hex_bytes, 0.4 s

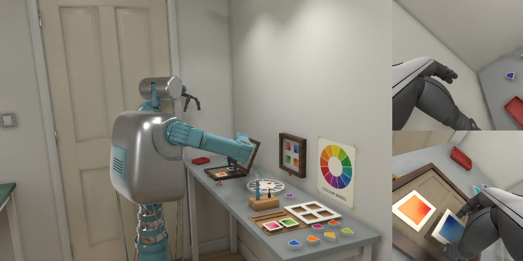R 189 576 1806, 0 100 0, -30 0 95, 38, tips 15 10 125, 15 82 126, 6 44 69. L -41 249 2135, 0 100 0, -82 0 -57, 96, tips 15 12 123, 21 -106 124, 4 -106 125. Base. Camera 622, -1 18 98, 100 5 0

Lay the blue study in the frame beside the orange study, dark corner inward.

8048278CF8007FF81CC25800800800800800800800800800800800800800800800000800800800800800800800800800800800800
